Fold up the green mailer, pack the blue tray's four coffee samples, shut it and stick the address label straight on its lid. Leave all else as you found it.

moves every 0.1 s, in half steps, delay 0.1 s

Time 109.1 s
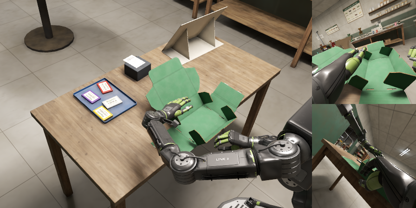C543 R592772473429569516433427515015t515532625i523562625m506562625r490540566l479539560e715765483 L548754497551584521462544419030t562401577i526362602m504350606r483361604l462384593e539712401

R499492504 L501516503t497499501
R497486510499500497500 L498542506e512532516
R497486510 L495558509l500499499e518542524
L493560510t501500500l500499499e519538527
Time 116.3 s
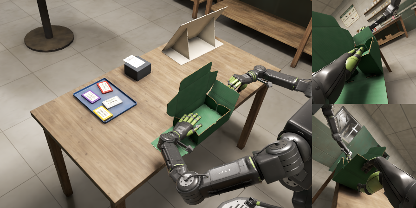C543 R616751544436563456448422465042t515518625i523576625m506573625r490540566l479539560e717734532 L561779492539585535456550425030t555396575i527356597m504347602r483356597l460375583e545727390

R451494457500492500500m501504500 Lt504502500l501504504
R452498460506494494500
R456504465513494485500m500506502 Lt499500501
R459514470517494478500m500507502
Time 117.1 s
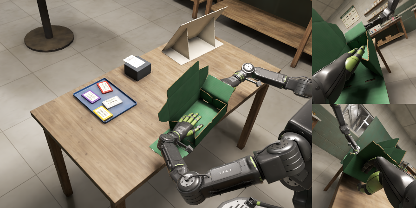C543 R601755534454581463437441449041t515517625i523573625m505573625r490540566l479539560e704734536 L561778491541585534457551426031t560398572i527356597m504347602r483356597l460380587e545727390

R479526479524494472500i501505501 Lt494499504
Ri501503500m502509501
Ri500499500 Ll500499500
R506496500 Lt500499499l500497498
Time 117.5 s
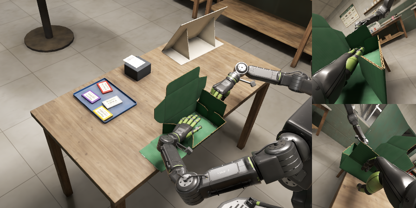C543 R597760531469591472431458441047t515517625i524578626m508581626r490540566l479539560e697729539 L561781492540585534456550425030t555397576i527356597m504347602r483356597l460380588e546728390

Rm499500500 Lt502500498l500497497
Rm499498500 Ll500499498
R503498499m499497500 Lt499499499l500498497
Rm499497500 Lt499499500l500498497
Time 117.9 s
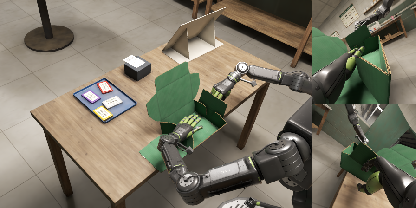C543 R598760532469591473431459440046t515517625i524576626m507580626r490540566l479539560e698728540 L562781492540586533456550425030t557397574i527356597m504347602r483356597l461379588e546728390

Rm499497500 Ll500498498
Ll499498498
Lt501500500
Ll499499498
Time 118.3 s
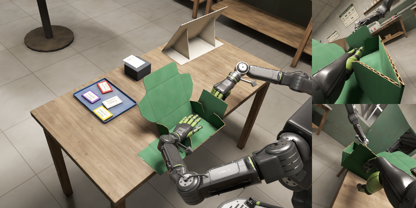C543 R598760532469591473431459440044t515517625i524576626m506576626r490540566l479539560e698728540 L562781492540585533456550425029t556396574i527356597m504347602r483356597l460377586e546728390

Rm500500499 Ll500499498
Lt501500500
Rt500501500i500497500m501498500 Lt499500500l500498498
R524508512506502508500t500512500i500486500m501489500 L503486499
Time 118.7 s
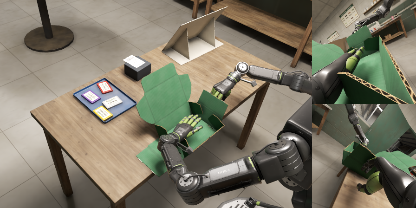C543 R598760532469591473431459440044t515517625i524576626m506575625r490540566l479539560e698728540 L562781492540585533456550425030t558397574i527356597m504347602r483356597l460378587e546728390

R557522531513506519500m500488500 L503468499t497499500
R584530526515518526500t500511500i500492499m500493500 L496454492t499500500l500499498
R594530502512528529500i500496499m500495500 L486452483t499500500e487470481
R590526480508532528500t501503499i499496499m500498499e635486452 L475456473
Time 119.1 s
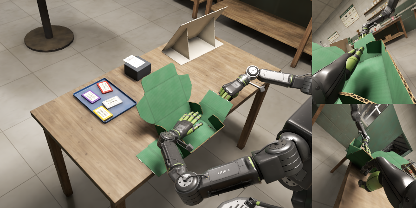C543 R610765536455588484432454443019t515530625i524563625m506564625r490540566l479539560e712730536 L561774491540585534456550425029t555396574i527356597m504347602r483356597l460377585e544725388

R575522467501530523500t502513495i499492498m499493497r500500497l500500498e614480452 L465462466l500499499
R564518463498528520500t500501500i500501500m500499500r500500499l499500500 L461466465
R552518455494528519500i500503501r500500501l500500501 L451466468495500496500l499498498
R543514442492528518500t499494502l500500501 L441460473490500491500l499499498
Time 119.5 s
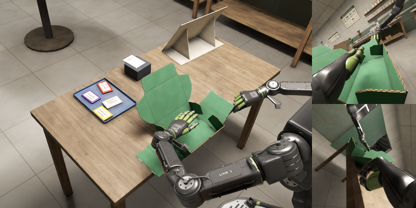C543 R625769530438578497430443458009t516536623i523559625m506560624r490540565l478539559e738727526 L553766484540585533457550425030t555396574i527356597m504347602r483356597l460377585e543720383

R534514433490528520500r500500501 L436456476487500488500
R513512420488528519500 L426450475484500484500
R490510407486526517500e514570381 L422450474482498484500l500499498e486468531
R470502402485522514500 L450468484
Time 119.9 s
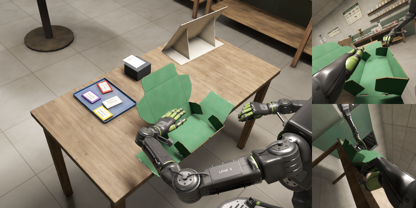C543 R629771515428569505432430478015t515532624i523562626m506561625r490540566l478539560e750735505 L538757478548584525462546420030t555396574i527356597m504347602r483356597l460378587e540715385

R461496404482518511500 L483488495
R458492405481518507500 L501498498498500499500
R456490407482518505500
R450490411485514502500 L502498501l500498498
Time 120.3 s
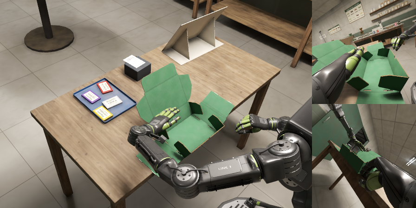C543 R621771494424565507435424497015t515532624i523562626m506561625r490540566l478539560e747747486 L534754477551583522464544418030t555396574i527356597m504347602r483356597l460379588e539712387

R442490417486510498500e449542496 Ll500498497
R434494425488506492500e431544520
R428500429490500491500
R424502434494498492500
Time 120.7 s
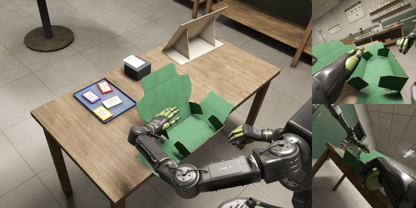C543 R607770477427568506433426510015t515532624i523562626m506561625r490540566l478539560e736756483 L534754477551583522464544418030t555396574i527356597m504347602r483356597l461379588e539712387

R422502440498502493500e405544483
R419502443501504496500e406540452
R417500445504506499500
R415500444506510502500
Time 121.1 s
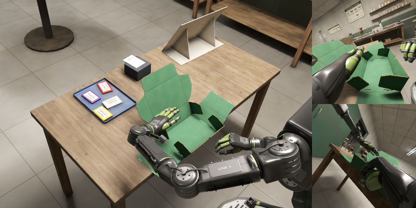C543 R590771464430571507430429512015t515532624i523562626m506561625r490540566l478539560e716766479 L533754477551583522464544418030t555396574i527356597m504347602r483356597l461379588e539712387

R421498450506512502500e421512412
R453498469504508501500
R488498490
R504498501
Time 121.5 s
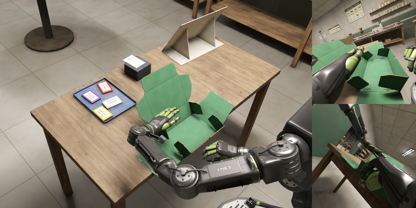C543 R576772456430570514431429514015t515532624i523562626m506561625r490540566l478539560e699769463 L533754476551583522464544418030t555396574i527356597m504347602r483356597l461379588e539712387

hold
hold
hold
hold
